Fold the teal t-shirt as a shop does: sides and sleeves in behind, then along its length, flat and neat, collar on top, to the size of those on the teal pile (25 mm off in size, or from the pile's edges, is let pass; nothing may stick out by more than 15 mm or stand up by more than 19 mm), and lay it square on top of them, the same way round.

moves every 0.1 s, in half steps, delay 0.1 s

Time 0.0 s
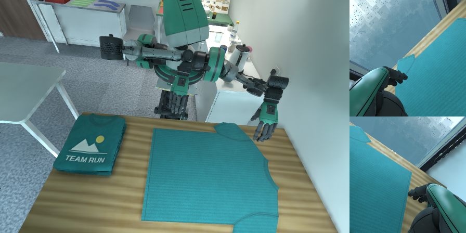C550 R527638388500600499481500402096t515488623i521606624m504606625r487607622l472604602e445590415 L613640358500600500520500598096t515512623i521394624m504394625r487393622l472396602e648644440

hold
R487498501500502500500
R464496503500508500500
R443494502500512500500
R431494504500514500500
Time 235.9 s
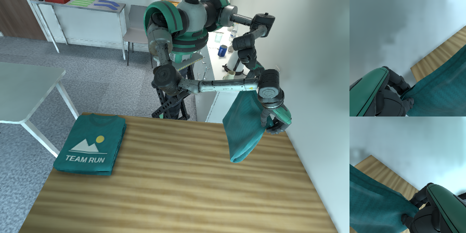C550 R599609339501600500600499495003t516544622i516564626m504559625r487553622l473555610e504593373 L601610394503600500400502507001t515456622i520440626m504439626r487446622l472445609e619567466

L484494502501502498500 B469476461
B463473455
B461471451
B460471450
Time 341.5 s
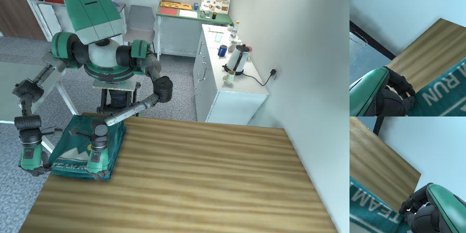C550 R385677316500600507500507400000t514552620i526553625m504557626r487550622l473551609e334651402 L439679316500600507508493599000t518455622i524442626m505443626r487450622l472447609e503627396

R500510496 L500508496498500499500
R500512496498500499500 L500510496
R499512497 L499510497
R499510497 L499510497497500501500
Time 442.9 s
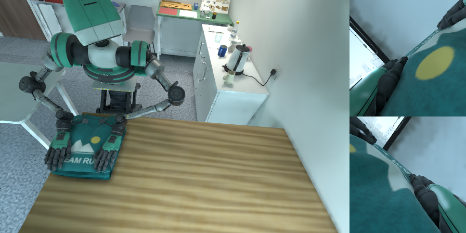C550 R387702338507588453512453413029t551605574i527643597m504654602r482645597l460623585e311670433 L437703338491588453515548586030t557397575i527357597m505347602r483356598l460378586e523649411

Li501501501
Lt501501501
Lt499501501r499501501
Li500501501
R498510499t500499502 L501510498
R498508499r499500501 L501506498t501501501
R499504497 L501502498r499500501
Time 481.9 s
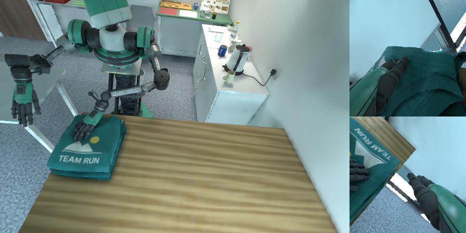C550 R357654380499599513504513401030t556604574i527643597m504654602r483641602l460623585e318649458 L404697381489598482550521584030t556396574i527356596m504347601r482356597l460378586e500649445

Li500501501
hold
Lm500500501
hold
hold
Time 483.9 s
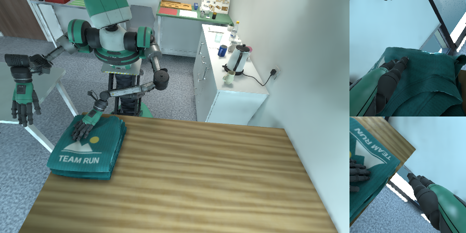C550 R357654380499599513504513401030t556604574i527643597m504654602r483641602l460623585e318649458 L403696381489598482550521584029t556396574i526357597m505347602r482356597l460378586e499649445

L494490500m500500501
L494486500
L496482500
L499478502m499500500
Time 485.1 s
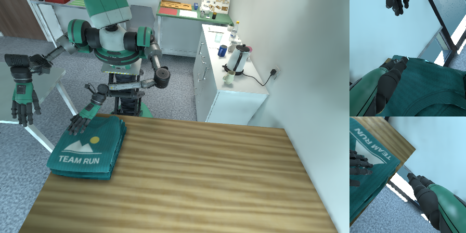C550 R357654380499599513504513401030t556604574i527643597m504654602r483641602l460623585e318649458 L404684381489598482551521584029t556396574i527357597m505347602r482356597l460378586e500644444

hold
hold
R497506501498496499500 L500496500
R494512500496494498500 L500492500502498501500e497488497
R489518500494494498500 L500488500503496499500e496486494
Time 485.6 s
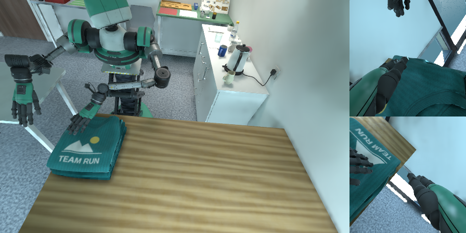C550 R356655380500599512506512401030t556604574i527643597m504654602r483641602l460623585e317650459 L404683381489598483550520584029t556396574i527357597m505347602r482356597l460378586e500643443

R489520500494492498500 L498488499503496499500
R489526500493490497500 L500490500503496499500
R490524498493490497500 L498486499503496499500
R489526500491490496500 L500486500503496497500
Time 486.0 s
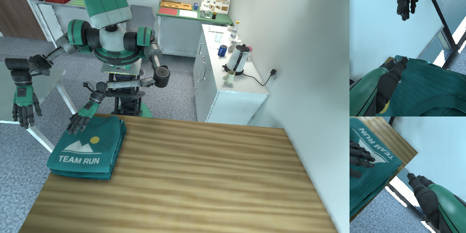C550 R354660379501600507513507401030t556604574i527643597m504654602r483641602l460623585e314653463 L404681381491598484548518586029t556396574i527357597m505347602r482356597l460378586e499642442

R489526500490490498500 L498484499503496497500
R489528500490490498500 L501484498503496499500
R489528500490490498500 L500484500503494499500
R489530500491488496500 L500484500503494497500
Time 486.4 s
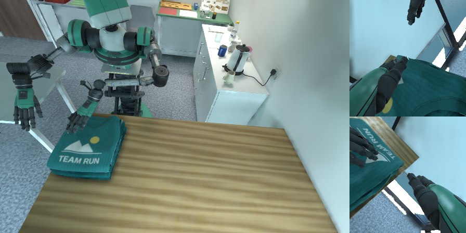C550 R352666379502600500520500402030t556604574i527643597m504654602r483641602l460623585e311656469 L404678381492599486545516588029t556396574i527357597m505347602r482356597l460378586e498640442

R489530500489488495500 L498484499503494497500
R489532500489486495500 L498482499503494497500
R491532501488486497500 L498482499504494500500
R492532499488486497500 L498482499504494500500
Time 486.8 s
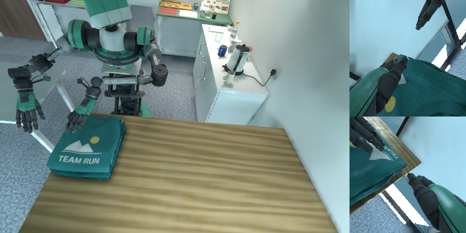C550 R350672378505600493529492405030t556604574i527643597m504654602r483641602l460623585e308659476 L403674381494599489542512590029t556396574i527357597m505347602r482356597l460378586e496638440

R494534500488488497500e485506531 L498482499505494498500
R494534500489488495500 L497482501503494497500
R495534502489486495500 L498480499503494497500
R495532502489486495500 L498482499503494497500
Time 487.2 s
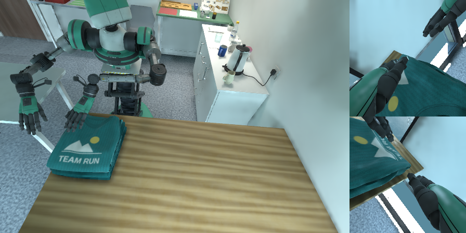C550 R349679378508599485537483409030t556604574i527643597m504654602r483641602l460623585e305660482 L403671381496600492538509592029t556396574i527357597m505347602r482356597l460378586e493636439

R495532502488486497500 L498482499505494498500
R497532501488486497500 L498482499505494498500
R499534502489486495500 L498480499505492498500
R499532502492488494500 L498482499507490499500
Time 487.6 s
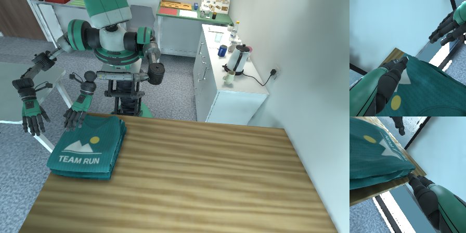C550 R348686378512597478546475415030t556604574i527643597m504654602r483641602l460623585e304662486 L403667381498600495534505594029t556396574i527357597m505347602r482356597l460378586e491634438

R499530502493490495500 L497482501507490499500
R502530501493490495500 L496482498507490499500
R504530500493490495500 L496482500507490499500
R506530502493492495500 L496484498507490499500
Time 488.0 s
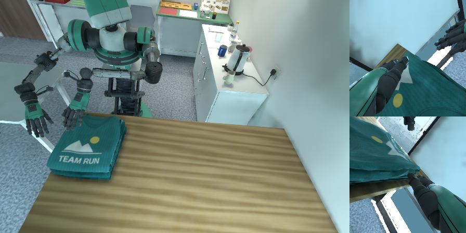C550 R349692377517595474551469420030t556604574i527643597m504654602r483641602l460623585e305665489 L402664381499600501527500596029t556396574i527357597m505347602r482356597l460378586e487631437

R504526502495492496500 L496484498505492498500
R506526502495492496500 L496484500505492498500e484482498
R506524500495492496500 L496484500505492498500
R508526501494492498500 L496484500507492499500
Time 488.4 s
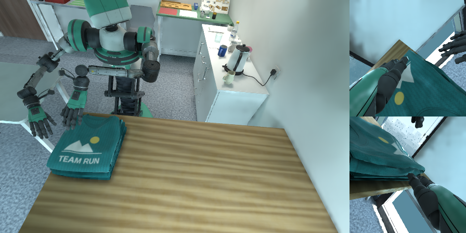C550 R350697377521594472554465424030t556604574i527643597m504654602r483641602l460623585e307667490 L401661381500600505521495598029t556396574i527357597m505347602r482356597l460378586e483628437

R508524501494492498500 L496486500507492499500
R508522501495492496500 L496486498504492500500
R508520501495492496500 L496486500504492500500
R510520502495494496500 L496488500505492498500
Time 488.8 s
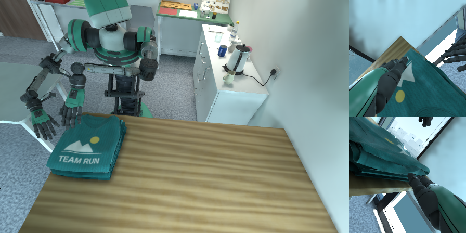C550 R352702377525592470558461428030t556604574i527643597m504654602r483641602l460623585e309670490 L400658381501600509516491598029t556396574i527357597m505347602r482356597l460378586e480627436

R510518502495494496500 L496488500505494498500
R508516501497494497500 L496490500503494499500
R508514501496494498500 L498488499503494499500
R508512501496494498500 L498490499503494499500
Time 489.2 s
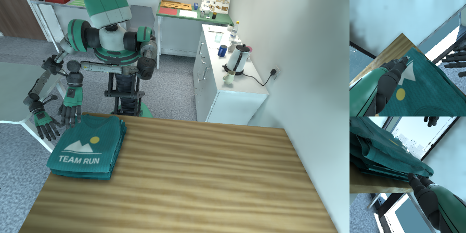C550 R353706378528590468560457432030t556604574i527643597m504654602r483641602l460623585e311673490 L399656381501599512511488599029t556396574i527357597m505347602r482356597l460378586e477625436

R508512501 L497492501504496500500
L497496501
R502502501
hold
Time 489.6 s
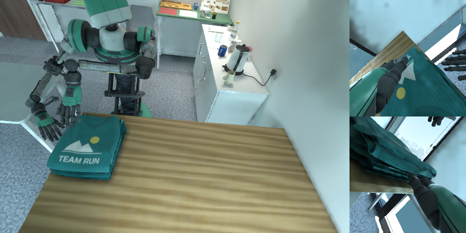C550 R355707378529590468561456433030t556604574i527643597m504654602r483641602l460623585e312674490 L399655381501599514509486599029t556396574i527357597m505347602r482356597l460378586e475624436

hold
R502494501
R502490501
R504488500
R504488500
R506488500
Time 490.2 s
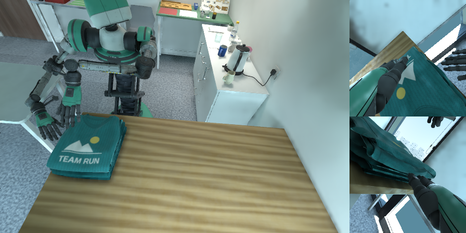C550 R355706378529590468561456433030t556604574i527643597m504654602r483641602l460623585e312674490 L399655381501599514509486599029t556396574i527357597m505347602r482356597l460378586e475624436

R508486501
R511488500
R511490500
R512494498
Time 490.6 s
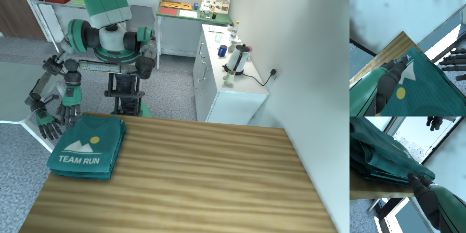C550 R357703378529590468561457433030t556604574i527643597m504654602r483641602l460623585e311673490 L399655381501599514509486599029t556396574i527357597m505347602r482356597l460378586e475624436

R513494499
R515496500
R514496502
R514498502
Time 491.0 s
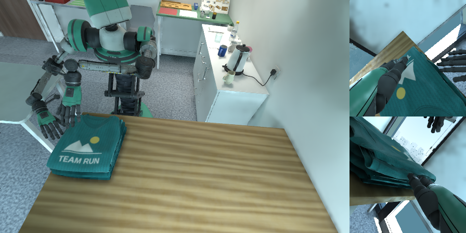C550 R359702377529590468561456433030t556604574i527643597m504654602r483641602l460623585e312673489 L399655381501599514509486599029t556396574i527357597m505347602r482356597l460378586e475624436

R515498500
R513500499
R511502500
R510502502
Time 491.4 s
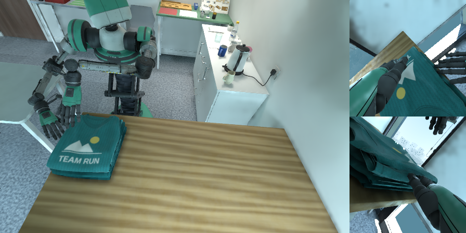C550 R362702377530590468560456433030t556604574i527643597m504654602r483641602l460623585e312674489 L399655381501599514509486599029t556396574i527357597m505347602r482356597l460378586e475624436

R508502501
hold
R502500501
hold
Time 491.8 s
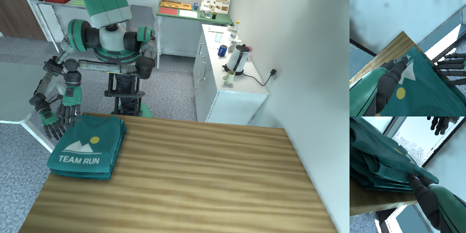C550 R363702378530590468560456433030t555604574i526644596m504654602r483641602l460623585e313674489 L399655381501599514509486599029t556396574i527357597m505347602r482356597l460378586e475624436

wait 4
Ri501499501
hold
R503500499
R504500500
R508500501
R509500499
R511500500i501499502
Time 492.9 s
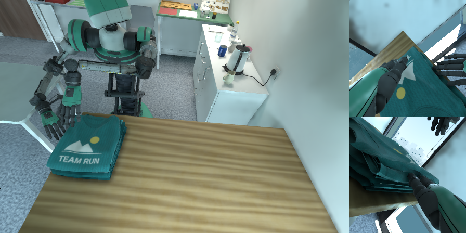C550 R364702378530590468560456433030t555604574i526644596m504654602r483641602l460623585e313674488 L399655381501599514509486599029t556396574i527357597m505347602r482356597l460378586e475624436

R509500499
R509500499i501498502
R507500499i501499501
R506500500
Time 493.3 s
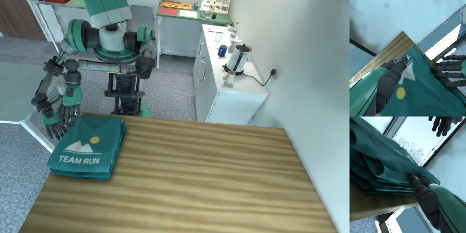C550 R366702377530590468560456433030t555604574i527644597m504654602r483641602l460623585e313674488 L399655381501599514509486599029t556396574i527357597m505347602r482356597l460378586e475624436

Ri501498501
Rt501500501
hold
hold
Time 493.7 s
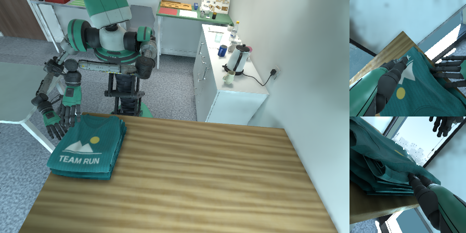C550 R367702377530590468560456433029t555604574i527643596m504654602r483641602l460623585e313674488 L399655381501599514509486599029t556396574i527357597m505347602r482356597l460378586e475624436

Rt502499501i501498502
Rt501499500i501498503
hold
R500498500t501500500i501498503
R500494500t499500500
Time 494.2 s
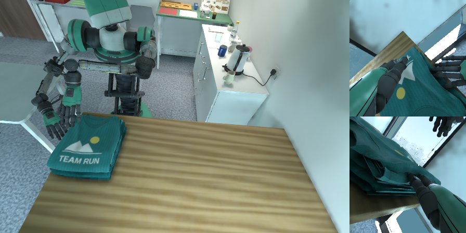C550 R366702377530590468560456433031t557603574i527643597m504654602r483641602l460623585e313674488 L399655381501599514509486599029t556396574i527357597m505347602r482356597l460378586e475624436

R500492500
R498492499t501500500
R497492501t499501500i501499501
R496492500t498501500
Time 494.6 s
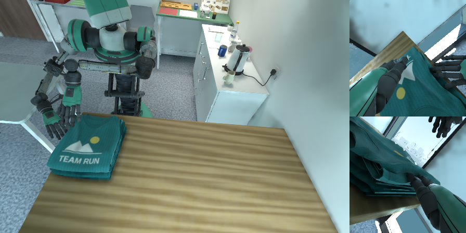C550 R366701377530590468560456433030t558603574i527642598m504653602r483642602l460623585e313674488 L399655381501599514509486599029t556396574i527357597m505347602r482356597l460378586e475624436

R491492501t499500500i501500500
R485492500t501500500i500501499
R480492501t499500500
R478494502t499500500i499501499
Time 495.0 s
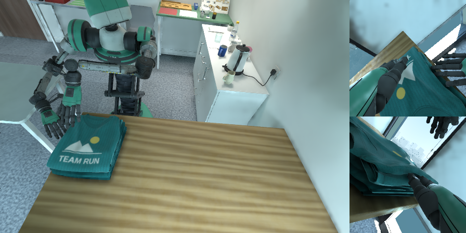C550 R364699377530590468561456433030t557603574i528642598m504653602r483642602l460623585e312673488 L399655381501599514509486599029t556396574i527357597m505347602r482356597l460378586e475624436

R478498502i499501499
R478500502
R476500501
R476500501
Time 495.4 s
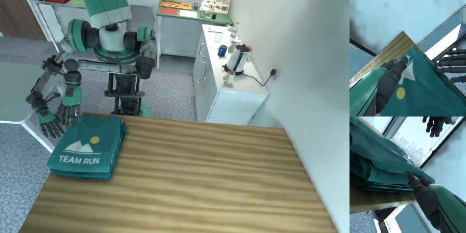C550 R359699378529590468561456433030t555604574i527643597m504653602r483642602l460623585e311672489 L399655381501599514509486599029t556396574i527357597m505347602r482356597l460378586e475624436

R478502500
R480502501
R482502501
R487502501
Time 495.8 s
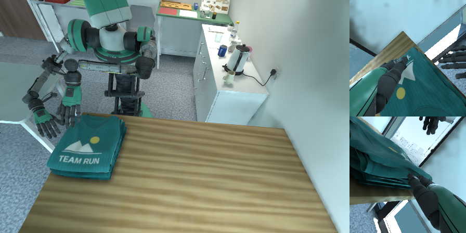C550 R355700378530590468561456433030t555604574i527643597m504653602r483642602l460623585e310672490 L399655381501599514509486599029t556396574i527357597m505347602r482356597l460378586e475624436

hold
Rr499503496
hold
hold
R500492500
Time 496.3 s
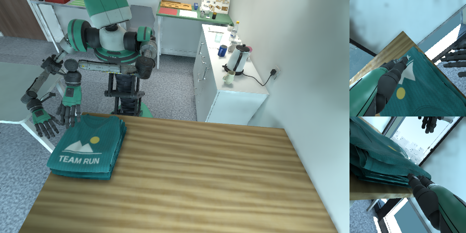C550 R354700378529590468561456433030t555604574i527643597m504653602r483642602l460623585e310672490 L399655381501599514509486599029t556396574i527357597m505347602r482356597l460378586e475624436

R500486500502498501500
R502480501
R504480500503498503500
R504478500503500503500
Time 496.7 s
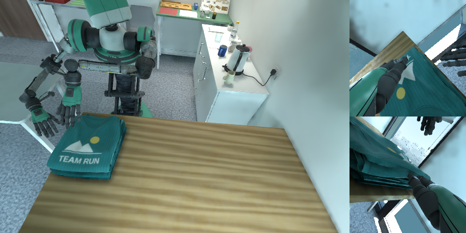C550 R354697378529591469562458434030t555604574i527643597m504653602r482642602l460623585e309670489 L399655381501599514509486599029t556396574i527357597m505347602r482356597l460378586e475624436

R505476498503500503500
R506478500503498503500e491484490
R509480499505498504500
R512482498505498504500
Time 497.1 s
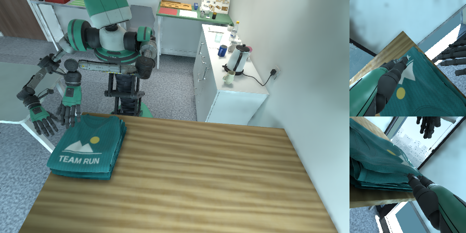C550 R355692378527592472563461433030t555604574i527643597m504653602r482642602l460623585e308667487 L399655381501599514509486599029t556396574i527357597m505347602r482356597l460378586e475624436

R516484498503500503500
R524486499503498503500
R531486498503498503500
R536488496505498504500
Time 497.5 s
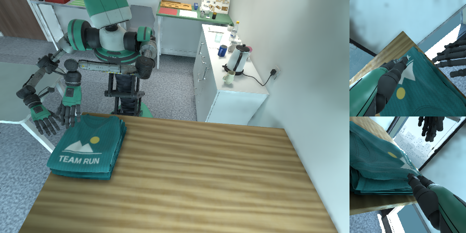C550 R360690377525594475565465433030t555604574i527643597m504653602r482642602l460623585e309667484 L399655381501599514509486599029t556396574i527357597m505347602r482356597l460378586e475624436

R539490494505500504500
R536492496503500503500
R531496498503498503500
R529502499503498503500
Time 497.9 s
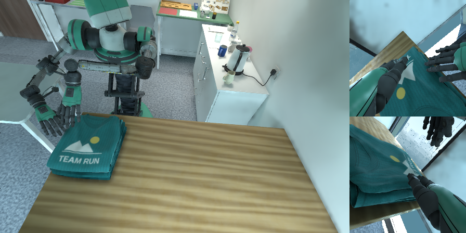C550 R367688376522595478567468432030t555604574i527643597m504653602r482642602l460623585e311667479 L399655381501599514509486599029t556396574i527357597m505347602r482356597l460378586e475624436

R524508499
R520512499
R515516500502500501500
R509516499
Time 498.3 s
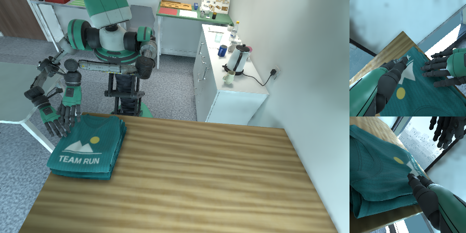C550 R371691376521595479567470432030t555604574i527643597m504653602r482642602l460623585e313668478 L399655381501599514509486599029t556396574i527357597m505347602r482356597l460378586e475624436

R504514500
R502514501
R499514502
R499512502r500503496
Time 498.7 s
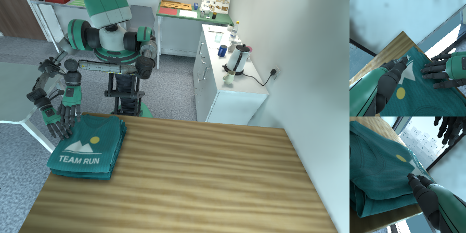C550 R372694376521596479567471432030t555604574i527643597m504654602r482642602l460623585e314669478 L399655381501599514509486599029t556396574i527357597m505347602r482356597l460378586e475624436

R500510500
R500510500r500503496
R500510500r500504495
R502508501r500504494
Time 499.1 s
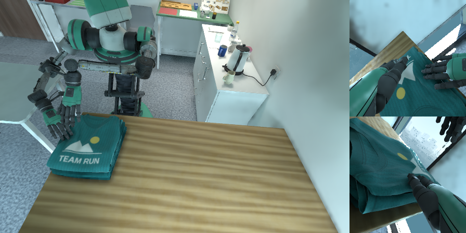C550 R372696376521595479567470432030t555604574i527644597m504654601r483643601l460623585e314669478 L399655381501599514509486599029t556396574i527357597m505347602r482356597l460378586e475624436

Rr500501498
Rr500501497
Rm500499501r500501497
Rr500501496
Rr500502495
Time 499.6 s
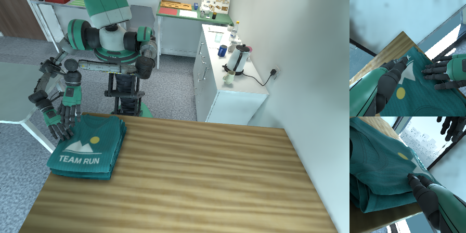C550 R372696376521595479567470432030t555604574i527644597m504654601r483643600l460623585e314670479 L399655381501599514509486599029t556396574i527357597m505347602r482356597l460378586e475624436

Rm500498502r499504491
hold
Rr500503497
Rr500498505
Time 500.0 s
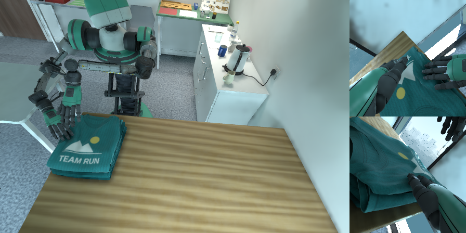C550 R372696376521595479567470432030t555604574i527644597m505654601r482648591l460623585e314670479 L399655381501599514509486599029t556396574i527357597m505347602r482356597l460378586e475624436

hold
Rr501496506
Ri500499501r500498503
hold
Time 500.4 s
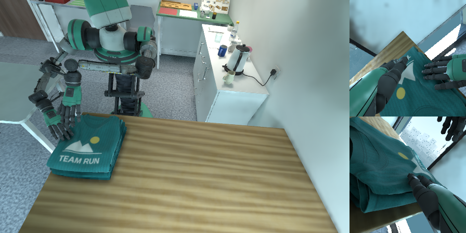C550 R372696376521595479567470432030t555604574i527644597m505653602r482645597l460623585e314670479 L399655381501599514509486599029t556396574i527357597m505347602r482356597l460378586e475624436

R497500501m499499502
R497498501
R497496501r501499501
R498496499m500498502
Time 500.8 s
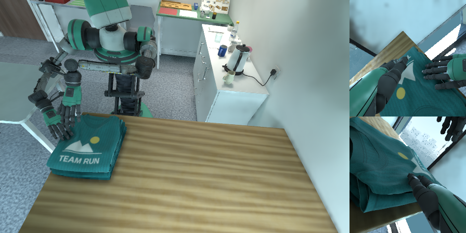C550 R372696376521595479567470432030t555604574i527643597m504654602r482645597l460623585e314670479 L399655381501599514509486599029t556396574i527357597m505347602r482356597l460378586e475624436

R498496499
R496496500
R493496501r500501500
R491498501
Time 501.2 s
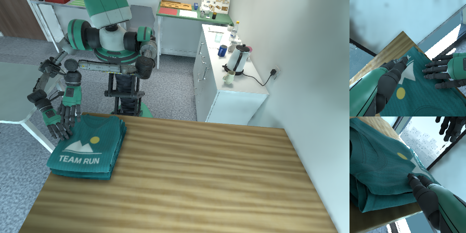C550 R371695376521596479567470432029t555604574i527643597m504653603r483645598l460623585e313669479 L399655381501599514509486599029t556396574i527357597m505347602r482356597l460378586e475624436

R491500501i500501500m500499500
R489500500m500500499r500500499
R489500500r499501498
R491498501
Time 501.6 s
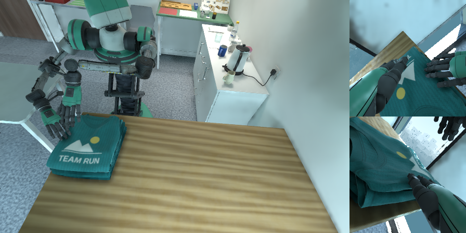C550 R369695376521596479567470432030t555604574i527644597m504653602r483644599l460623585e313669479 L399655381501599514509486599029t556396574i527357597m505347602r482356597l460378586e475624436

R493498501i500500499m500500501r500501498
hold
Ri500499500m500500501r500502497
R500500500r500503497
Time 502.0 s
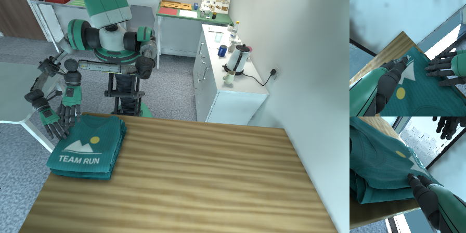C550 R368695376521596479567471432030t555604574i527644596m504653602r483642601l460623585e313669479 L399655381501599514509486599029t556396574i527357597m505347602r482356597l460378586e475624436

Ri500500501
hold
Rr499502497
Rr500501499
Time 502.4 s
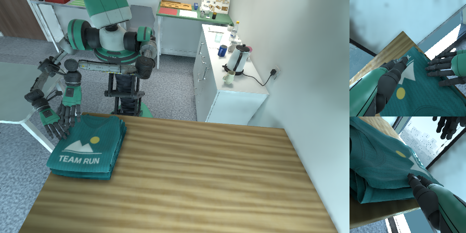C550 R368695376521596479567471432030t555604574i527644597m504653602r483645597l460623585e313669479 L399655381501599514509486599029t556396574i527357597m505347602r482356597l460378586e475624436

Ri500500499r499500500
Rr500499501
R498500499i500500499
R497502501i500500501
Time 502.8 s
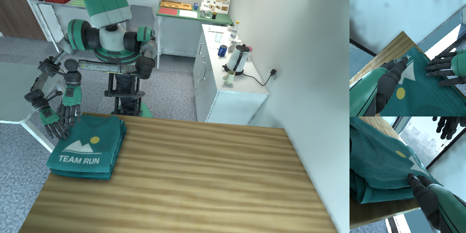C550 R368695376521596479567471432030t555604574i527644596m504653602r482645598l460623585e313669479 L399655381501599514509486599029t556396574i527357597m505347602r482356597l460378586e475624436

R496502500i500500501
R495502502m500500499
R495502502i500500499
R495502502i500501498
